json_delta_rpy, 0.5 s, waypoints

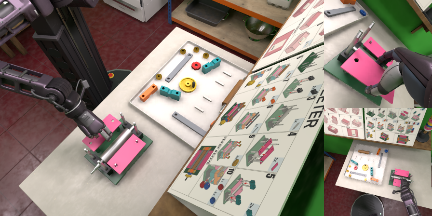R 216 -494 100, 0 0 -100, 85 -52 0, 55, tips 12 5 105, 20 73 106, 6 73 105, -9 35 47, -18 35 42. Base. Camera 489 -757 802, -10 47 -88, 99 13 -4

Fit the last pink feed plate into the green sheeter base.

{"arm": {"position": {"x": 1.8, "y": 0.3, "z": -0.1}, "grip": 0.50, "thumb": {"thumb_x": 0.5, "thumb_y": 18.0, "thumb_z": -1.1}, "index": {"index_x": -0.6, "index_y": -8.4, "index_z": -0.1}, "middle": {"middle_x": -0.2, "middle_y": -8.9, "middle_z": -1.1}, "ring": {"ring_x": 0.3, "ring_y": -0.3, "ring_z": 0.2}, "little": {"little_x": 0.5, "little_y": -0.4, "little_z": 0.4}}, "base": {"forward": 0.0, "left": 0.1, "turn_left": 0.0}}
